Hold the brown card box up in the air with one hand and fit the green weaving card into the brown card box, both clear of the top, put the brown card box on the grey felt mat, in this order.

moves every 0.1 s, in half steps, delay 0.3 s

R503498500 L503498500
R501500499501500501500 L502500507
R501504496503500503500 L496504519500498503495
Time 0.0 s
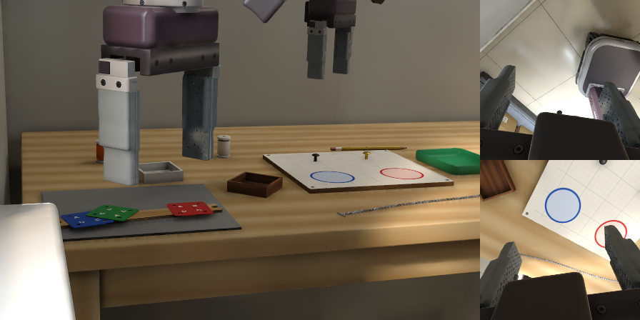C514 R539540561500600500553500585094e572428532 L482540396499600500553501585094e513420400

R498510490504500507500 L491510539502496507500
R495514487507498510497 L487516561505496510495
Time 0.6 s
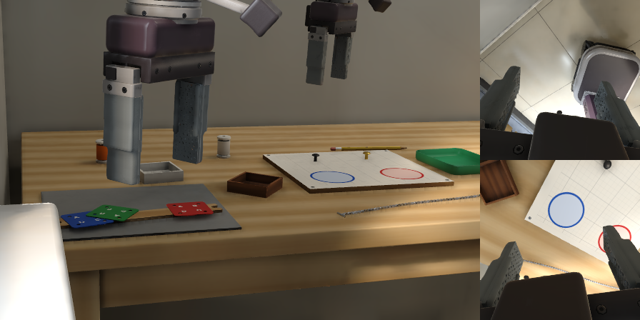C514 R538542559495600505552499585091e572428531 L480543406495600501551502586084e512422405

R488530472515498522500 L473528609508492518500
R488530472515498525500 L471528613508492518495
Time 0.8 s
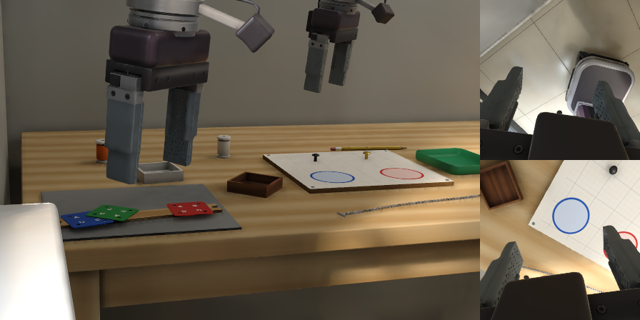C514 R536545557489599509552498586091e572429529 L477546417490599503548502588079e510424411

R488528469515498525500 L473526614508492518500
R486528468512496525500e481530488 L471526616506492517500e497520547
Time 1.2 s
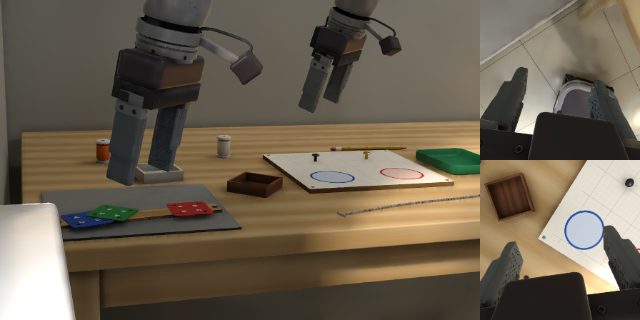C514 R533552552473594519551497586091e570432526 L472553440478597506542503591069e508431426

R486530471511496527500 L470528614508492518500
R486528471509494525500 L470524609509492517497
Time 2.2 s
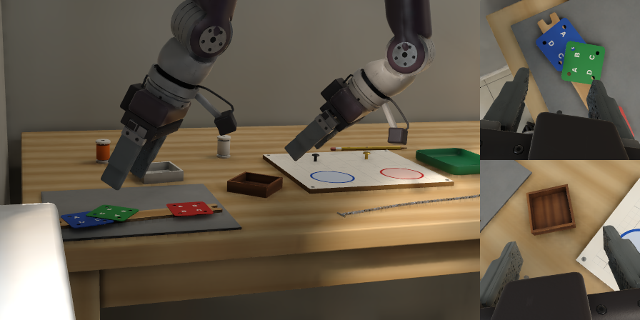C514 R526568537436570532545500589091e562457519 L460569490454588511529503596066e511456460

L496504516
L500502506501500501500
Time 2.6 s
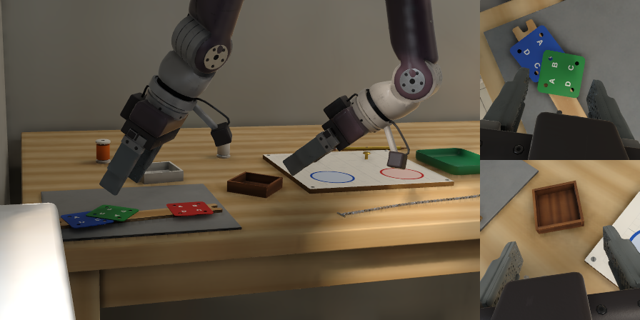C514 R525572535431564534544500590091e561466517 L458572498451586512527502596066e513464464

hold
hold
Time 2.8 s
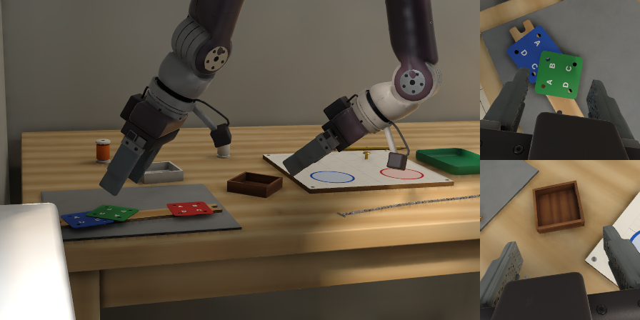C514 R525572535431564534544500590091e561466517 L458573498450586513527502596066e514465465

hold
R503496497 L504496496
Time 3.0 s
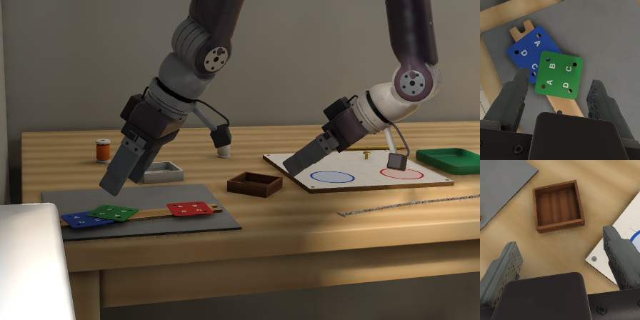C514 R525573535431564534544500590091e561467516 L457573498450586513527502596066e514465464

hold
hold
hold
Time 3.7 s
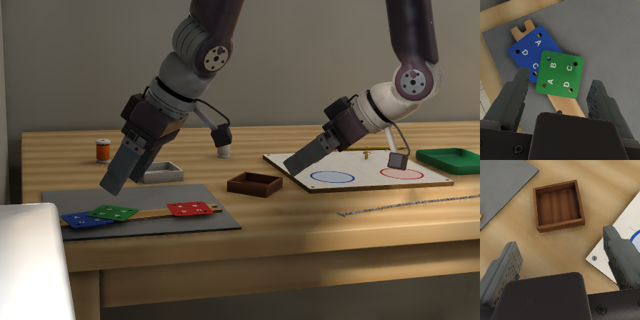C514 R525572535431564534544500590091e561466516 L458572498450586513527502596066e514464464

R472522512 L480532506
R472522512499498501497 L483526503
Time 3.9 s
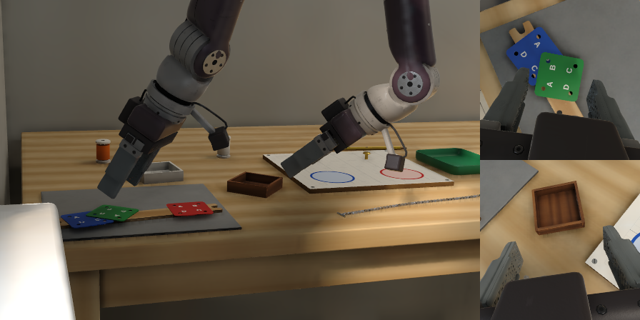C514 R524573536431564534544500590091e561467517 L456574499450586513527502596066e513466464

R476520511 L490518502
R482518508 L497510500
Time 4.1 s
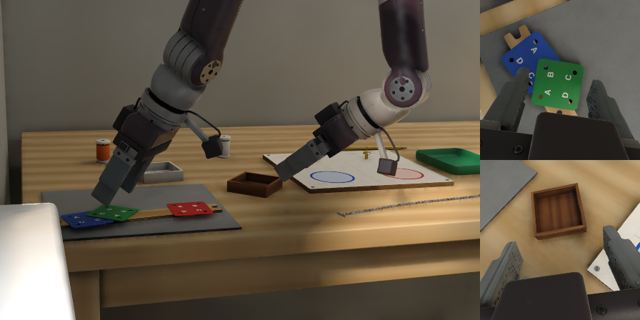C514 R521576537431564534544500590091e561469517 L454578500450586512528503596066e513471464

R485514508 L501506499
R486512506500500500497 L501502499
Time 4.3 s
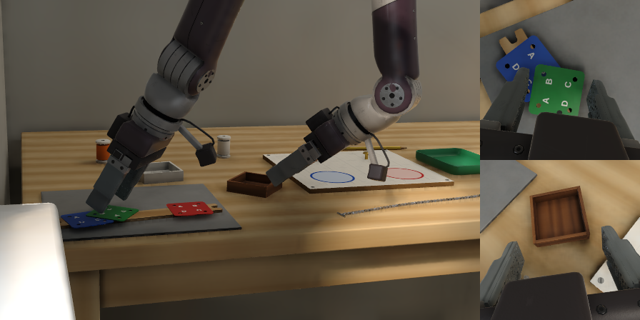C514 R518578538431564533543500590088e560472518 L452580500450586512528503596066e513476463

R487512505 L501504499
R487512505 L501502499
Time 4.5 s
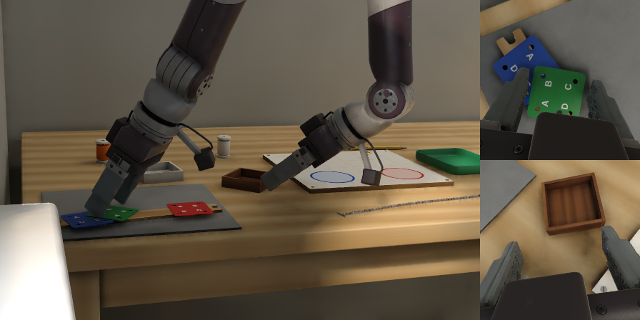C514 R516580539430564533543501590088e560474518 L452581500450586512528503596066e513478463

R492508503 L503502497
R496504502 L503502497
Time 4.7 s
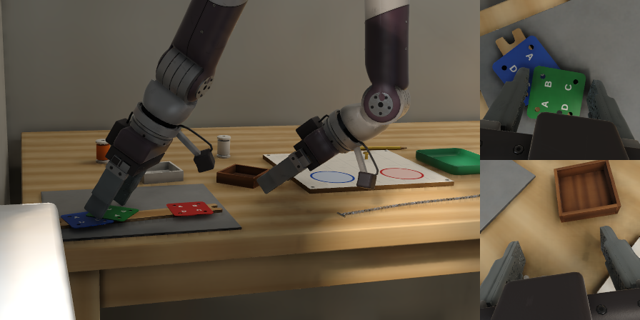C514 R514582540430564533543501590085e560476518 L452582500450586513528502596066e513479463

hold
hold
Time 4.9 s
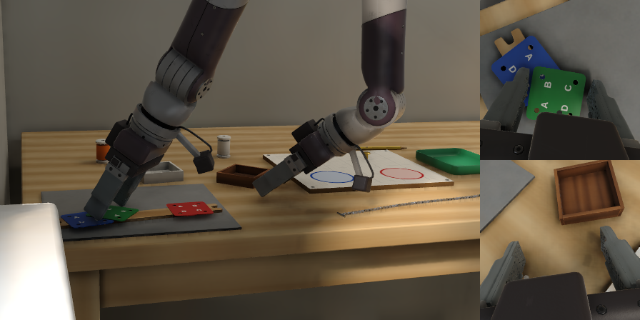C514 R513583541430564533543501590085e560477518 L452582500450586512528503596066e513479463

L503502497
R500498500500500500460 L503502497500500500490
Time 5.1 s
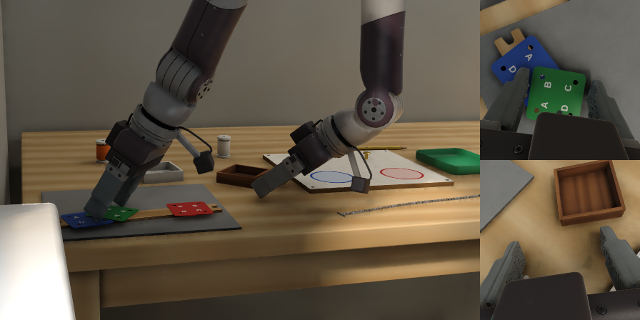C514 R513584541431564533543501590085e560478518 L452582500450585512528503596066e513480463

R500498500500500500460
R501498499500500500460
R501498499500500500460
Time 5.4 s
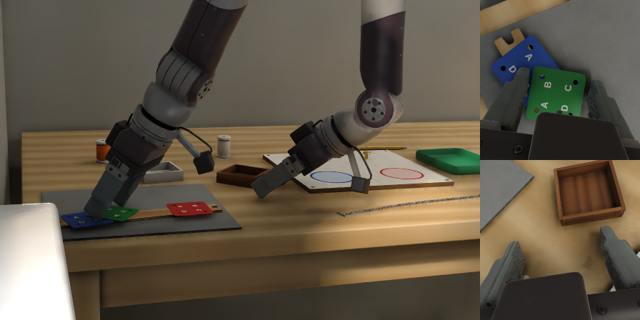C514 R513584541431564533543501590085e560478518 L452582500450585512528503596066e513480463

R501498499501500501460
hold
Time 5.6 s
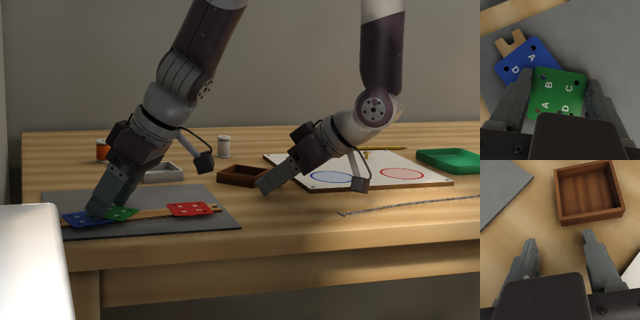C514 R513584541431564533543501590040e560478518 L452582500449585512528503596059e513480463

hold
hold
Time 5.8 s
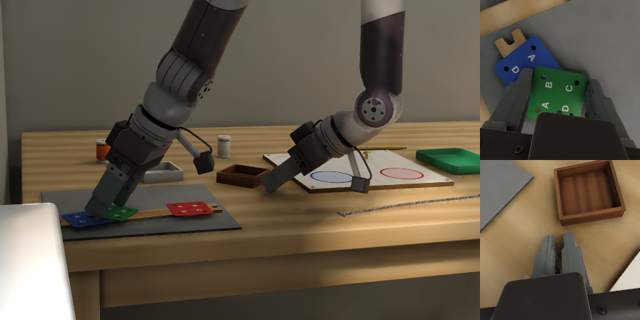C514 R513584541431564533543501590000e560478518 L452582500449585512528503596059e513480463

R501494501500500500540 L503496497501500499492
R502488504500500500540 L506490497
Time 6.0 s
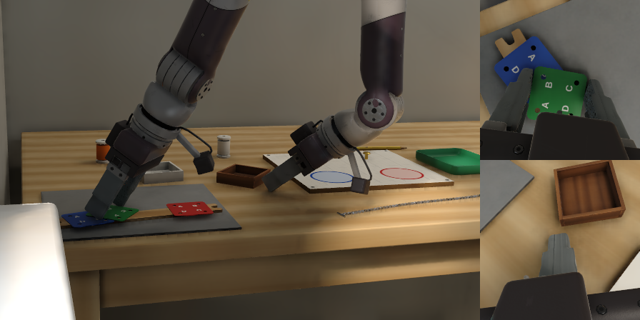C514 R513584541430564533543500590000e560478518 L452582500449585512528503596059e513480463

R502480510500500500540 L508476500501498499504
R503476517500502500540 L514462502500494500500
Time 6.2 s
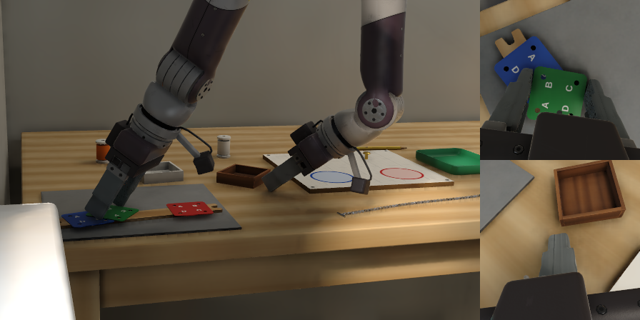C514 R513584541430564533543500590003e560478518 L452582500449585512528503596059e513480463

R504478523500502500532 L527446506500488497500
R504484525 L541438508500482494500
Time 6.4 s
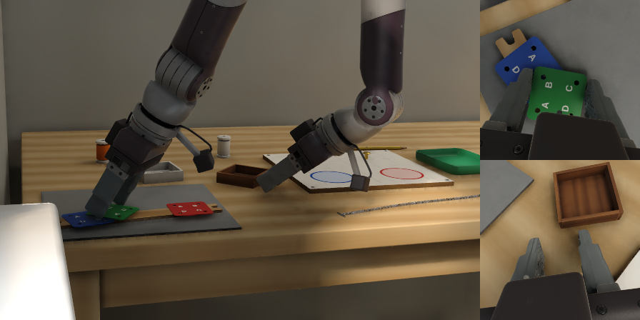C514 R513582542430564533543500590055e560477519 L452582500450586512528502596059e513479463

R504490528 L554434512497476492500
R502494530 L566432515497470492500
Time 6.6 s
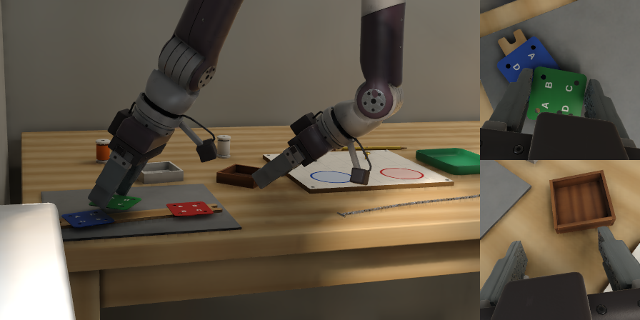C514 R513580544431564534544500590091e560475520 L453577501450586511526502597059e513475464

R500498527 L570430519497466489500
R495502520500502500497 L570434519498466487500
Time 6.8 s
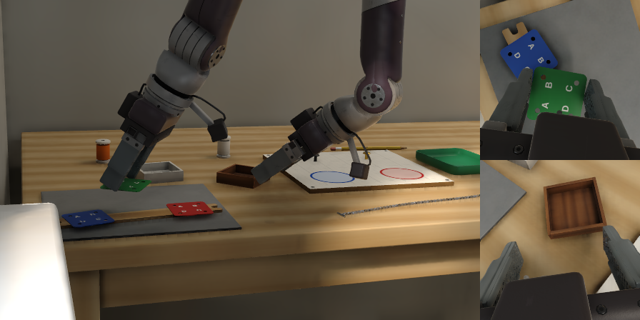C514 R513579547431564534544500590091e561474522 L457571502451587508519501598059e515468466

R489510515 L569442517498468487500
R485514510500500500497 L564454516498470490500
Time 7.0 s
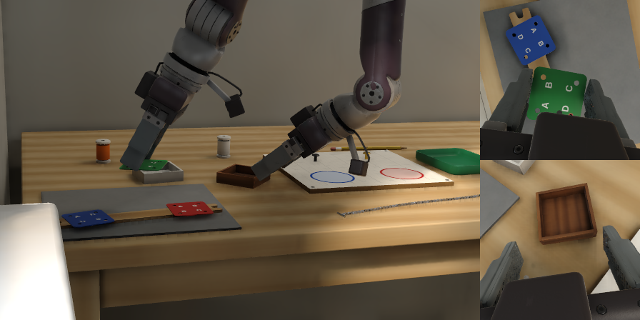C514 R513579550431564533544500590091e562473524 L464564505453588502508501600059e518460469

R482516508 L556468516498472490500
R483516506 L547480514498478493500
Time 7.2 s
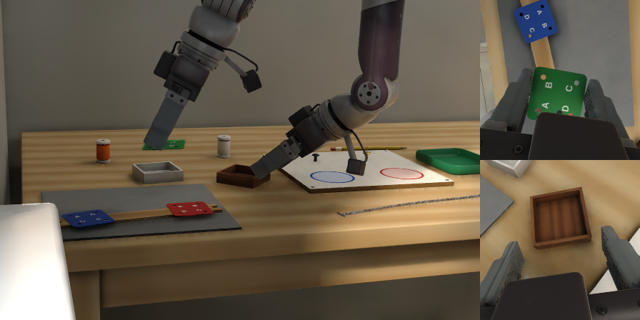C514 R512579552431564534544501590088e562474526 L471557507457590497496502600059e523454472

R487512505 L533490509500484494500
R493508502 L521496504500490497500
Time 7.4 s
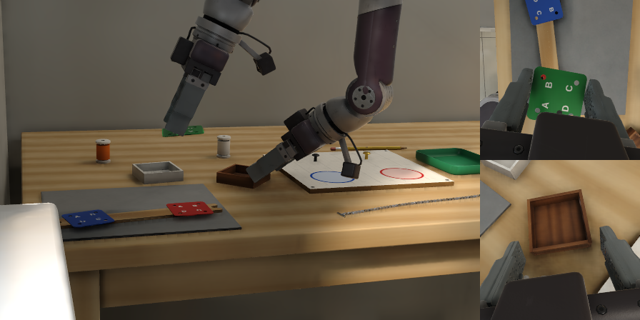C514 R511581553431564534544501590085e562476526 L477553508460591492486502599059e526450473

L510498501
hold
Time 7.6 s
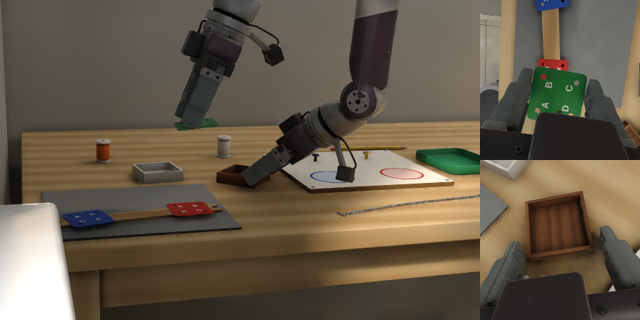C514 R509583554431564534544501590085e562478526 L481551510463592489479503598059e529449475

hold
R501498499501500499460
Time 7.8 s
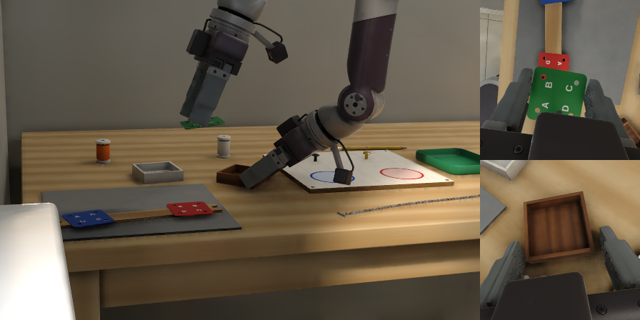C514 R508584554431564534544501590085e562480526 L483551510464592488476503597059e530449475

R501498499501500499460
R500498497500500500460
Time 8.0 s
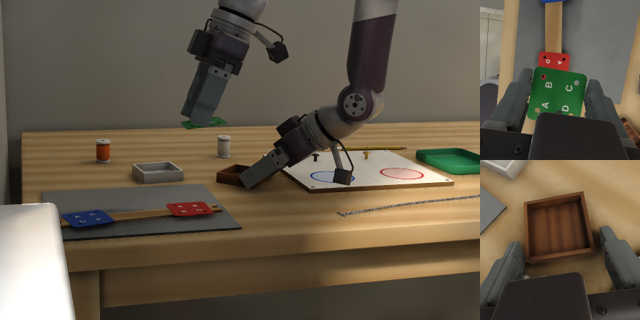C514 R508584554431564534544501590085e562480526 L483551511464592488476504597059e530449476

R500498497500500500490
R501498499500500500490
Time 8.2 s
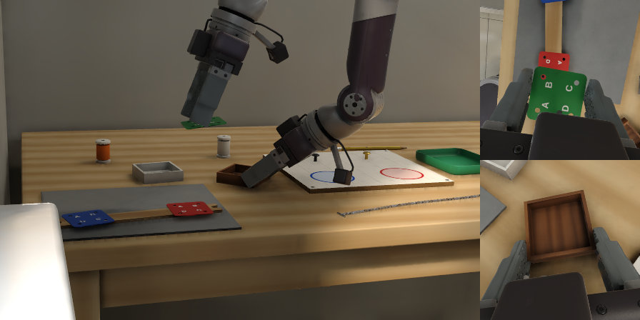C514 R508584554431564534544500590071e562480526 L483551511464592488476504597059e530449476

R501498499500500500490
hold
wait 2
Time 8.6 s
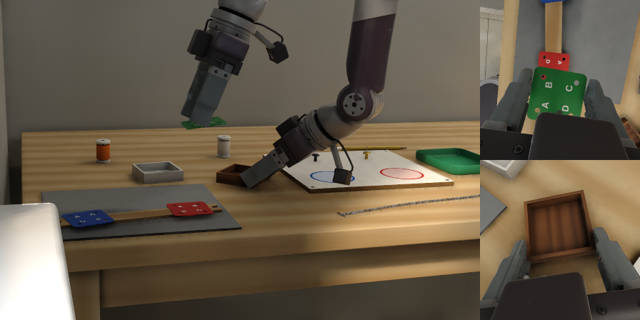C514 R508584554431564534544500590071e562480526 L483551511464592488476503597059e530449476

hold
R501492499
R500486497
R497476494501498501500
R495470487500496503500
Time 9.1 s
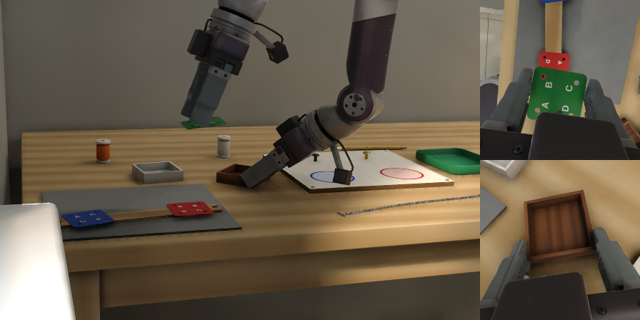C514 R508584554431564534544500590071e562480526 L483551511464592488476503597059e530449476

R489464476500490506500
R485466464502484510500
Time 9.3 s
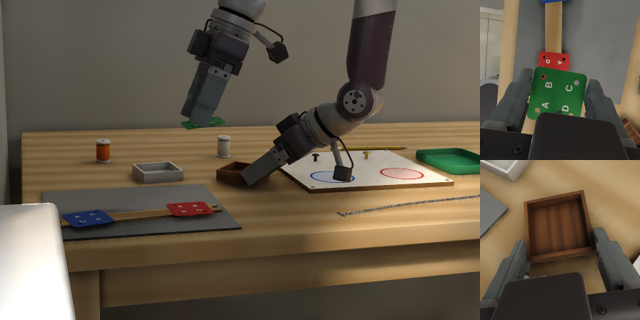C514 R508582554431564534544500590071e562478526 L483551511464592488476504597059e530449476

R477468451500476514500
R472472442501472517500
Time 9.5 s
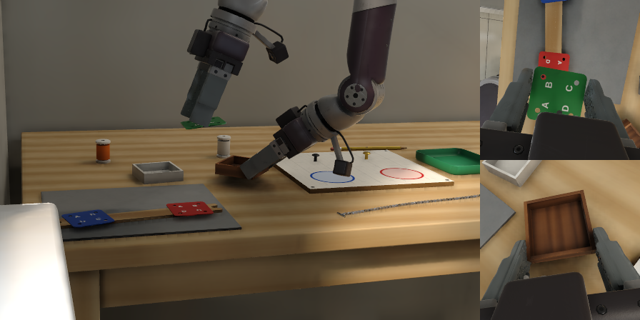C514 R507579553430563532542501591071e561476526 L483551511464592488476504597059e530449476

R472474436502470518500
R471474435502470518500
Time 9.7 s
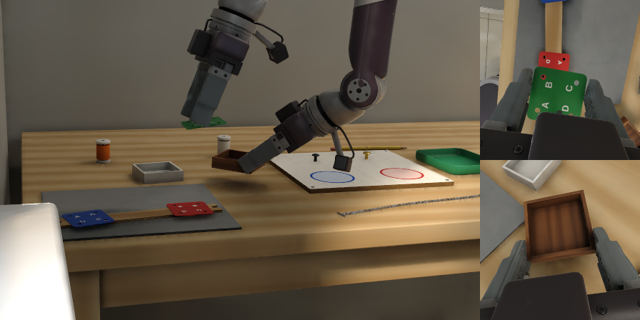C514 R505576549425560528536501593071e561473525 L483551511464592488476504597059e530449476

R471472435501468520500
R471472435501468520500
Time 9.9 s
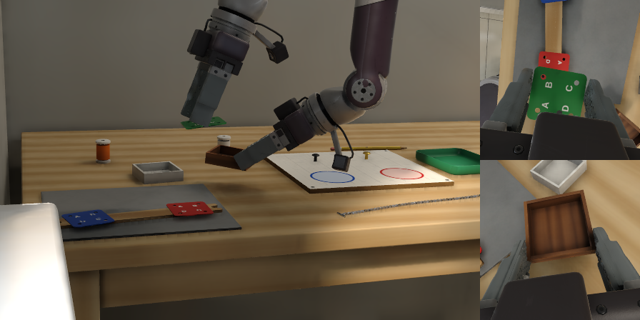C514 R502573543420556521527503596071e561473524 L483551511464592488476504597059e530449476

R472474433501470517500
R474474434501470517500
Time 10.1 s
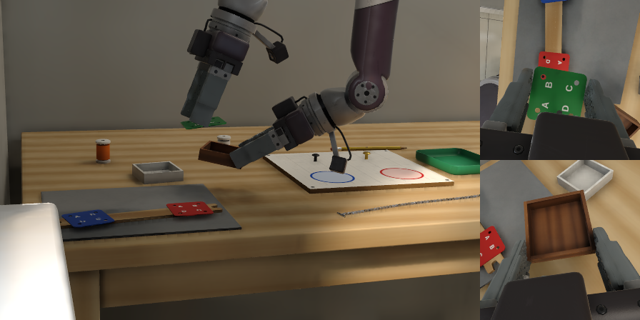C514 R499571536415550512516503599071e561473523 L483551511464592488476504597059e530449476

R475474439501470517500
R477476440501472517500
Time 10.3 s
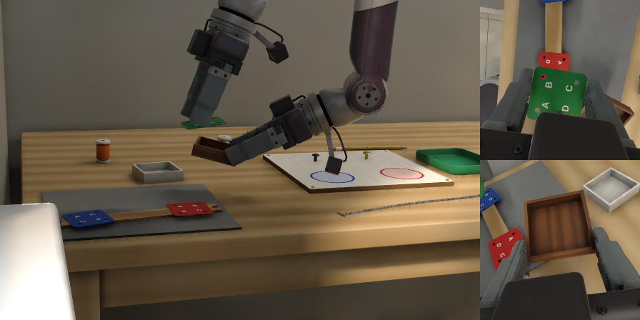C514 R496568530411545503505504600071e560474522 L483551511464592488476503597059e530449476

R480478448502476515500
R484482458502480513500
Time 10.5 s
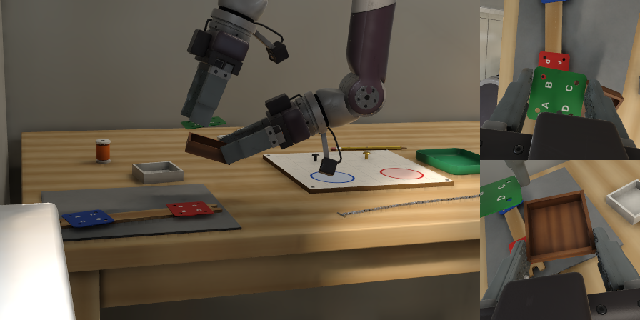C514 R493565523408540494495503600071e559475520 L483551511464592488476503597059e530449476

R490486469500486508500
R494490480500490506500
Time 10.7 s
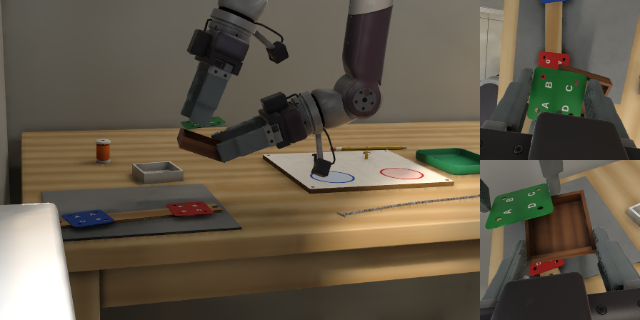C514 R491563517407535485485502599071e559476519 L483551511464592488476503597059e530449476

R497494489
hold
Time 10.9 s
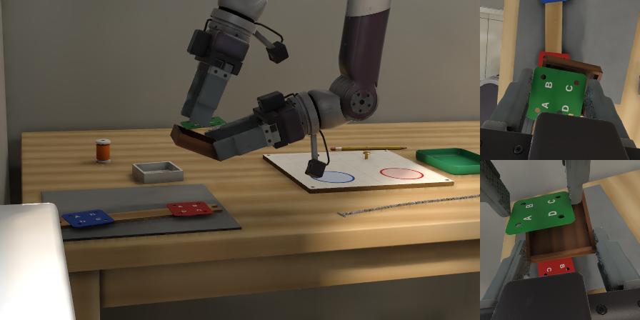C514 R489562514407531480479501598071e558477519 L483551511464592488476503597059e530449476

hold
hold
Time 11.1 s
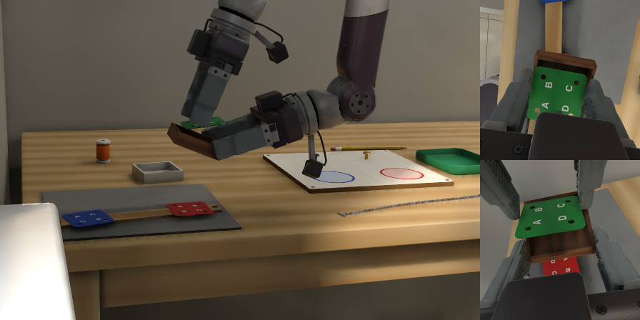C514 R488561512407530477476500597071e558477518 L483551511464592488476503597059e530449476

hold
L501500499503498500500
L501500499506498500500
L500500497507498501500
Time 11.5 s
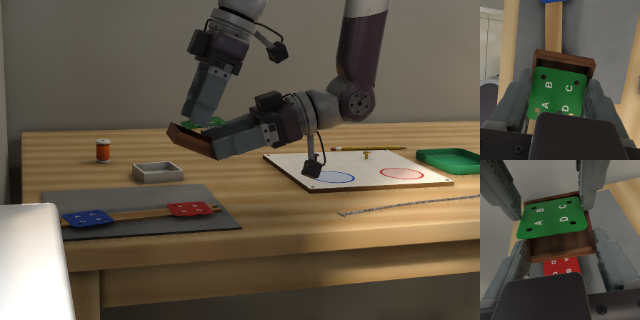C514 R488561512407530477476500597071e558477518 L483551511464592488476503597059e530449476

L499500499507500501500
L497504497
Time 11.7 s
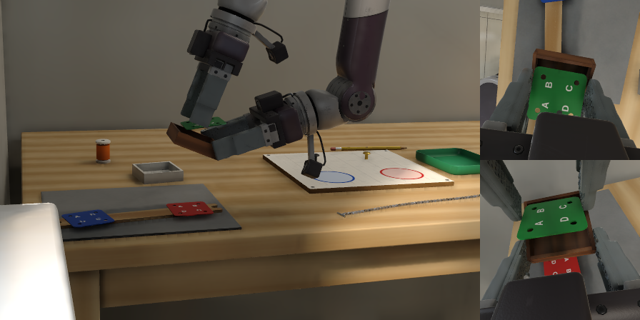C514 R488561512407530477476500597071e558477518 L483551511464593488475502597059e530449476

L494504497503498500500
L493506496
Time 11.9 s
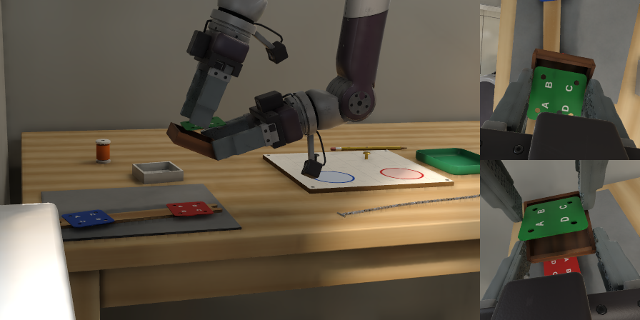C514 R488561512407530477476500597071e558477518 L483552511464593491475500597059e530448475

L493506496
L496508496
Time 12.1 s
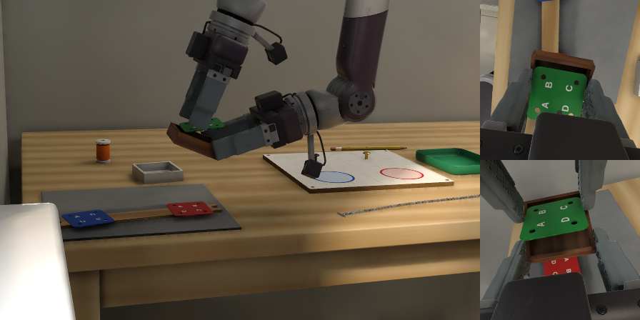C514 R488561512407530477476500597071e558477518 L482552511464593492475499597059e529448475

L496506496
L497504497
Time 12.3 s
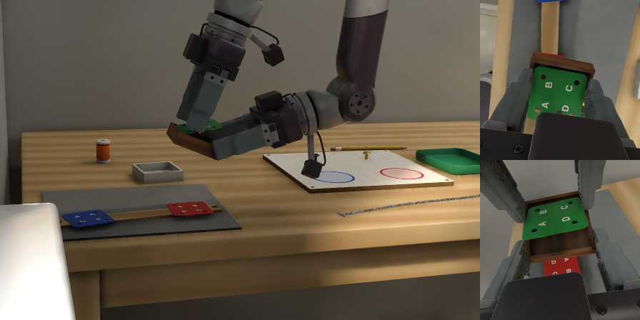C514 R488561512407530477476500597071e558477518 L481553510464593492474498597059e529449475

L499502499
hold
